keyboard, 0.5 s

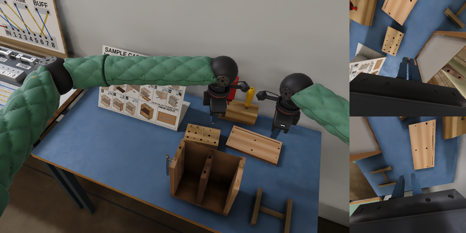R 346 701 521, 1 100 0, 38 0 92, 18. L 137 675 566, 0 100 1, -5 1 -100, 6. Base. Camera 931, 0 76 65, 100 0 0

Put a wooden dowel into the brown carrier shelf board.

L> a17 r44 s99 e12 x6
